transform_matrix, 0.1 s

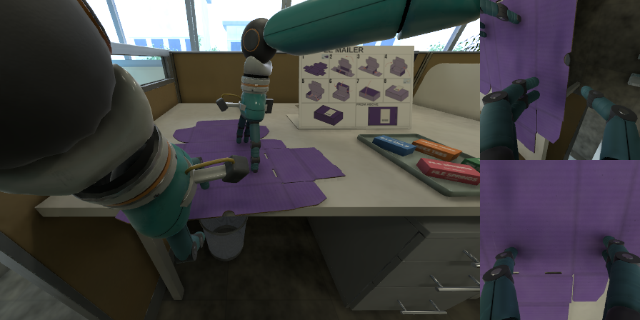R 570 -22 16, 0 7 -100, 99 17 1, 126, tips 0 -76 145, 12 74 147, -12 75 146. L 364 66 24, 50 -6 -86, -86 -13 -49, 65, tips 0 42 146, 12 -40 147, -12 -40 147. Base. Head 0 32. Camera 190 0 223, 85 0 -53, 0 -100 0
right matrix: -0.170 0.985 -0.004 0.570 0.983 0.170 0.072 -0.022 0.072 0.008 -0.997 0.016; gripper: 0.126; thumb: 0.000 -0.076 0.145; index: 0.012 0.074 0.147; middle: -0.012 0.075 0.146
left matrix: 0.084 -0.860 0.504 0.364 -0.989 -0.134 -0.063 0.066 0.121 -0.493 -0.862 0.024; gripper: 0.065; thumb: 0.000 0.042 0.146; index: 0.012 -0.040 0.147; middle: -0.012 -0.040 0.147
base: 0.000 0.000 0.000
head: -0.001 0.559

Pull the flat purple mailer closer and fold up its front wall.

right matrix: -0.175 0.984 -0.017 0.567 0.982 0.176 0.071 -0.021 0.073 -0.004 -0.997 0.008; gripper: 0.119; thumb: 0.000 -0.069 0.147; index: 0.012 0.072 0.147; middle: -0.012 0.062 0.150
left matrix: 0.071 -0.843 0.533 0.375 -0.986 -0.139 -0.090 0.067 0.150 -0.519 -0.841 0.010; gripper: 0.056; thumb: 0.000 0.037 0.146; index: 0.012 -0.035 0.147; middle: -0.012 -0.035 0.147
